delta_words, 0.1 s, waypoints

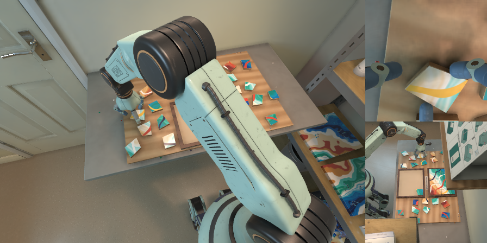R -217 658 407, -1 100 1, 100 1 -2, 61, tips 0 -39 140, 33 19 140, -33 20 140. Base. Camera 685, 0 87 49, 100 0 0

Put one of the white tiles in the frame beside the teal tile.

R right 0 tipaway 0 close 12t500506496i490494492m510494492 B500500500
